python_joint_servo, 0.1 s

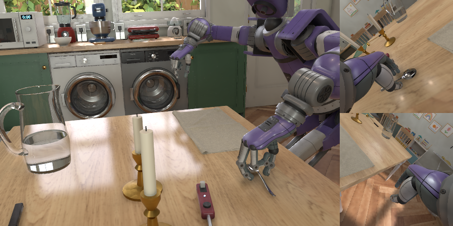R joints 134 60 -87 132 -112 70 -126, 490 -131 118, 3 1 -100, 93 38 3, 15, tips 15 26 125, 15 68 126, 7 44 75, -10 40 66. L joints 81 93 -56 75 110 -44 -24, 483 602 20, 0 0 -100, -100 0 0, 27, tips 15 -26 124, 24 -68 125, 6 -68 125, -10 -40 66. Torso joints 244. Camera 795 1201 375, -17 -94 -30, -98 19 -4
right.servo_j([2.331, 1.054, -1.512, 2.300, -1.960, 1.221, -2.198])
right.gripper.move(0.015)
right.move_thumb(0.015, 0.026, 0.125)
right.move_index(0.015, 0.068, 0.126)
right.move_middle(0.007, 0.044, 0.075)
right.move_ring(-0.010, 0.040, 0.066)
left.servo_j([1.417, 1.620, -0.972, 1.317, 1.915, -0.772, -0.424])
left.gripper.move(0.027)
left.move_thumb(0.015, -0.026, 0.124)
left.move_index(0.024, -0.068, 0.125)
left.move_middle(0.006, -0.068, 0.125)
left.move_ring(-0.010, -0.040, 0.066)
torso.move(0.244)

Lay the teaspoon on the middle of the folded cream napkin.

right.move_thumb(0.015, 0.026, 0.124)
right.move_index(0.015, 0.068, 0.125)
right.move_middle(0.007, 0.043, 0.074)
left.servo_j([1.409, 1.616, -0.978, 1.314, 1.920, -0.759, -0.429])
left.gripper.move(0.028)
left.move_index(0.024, -0.068, 0.126)
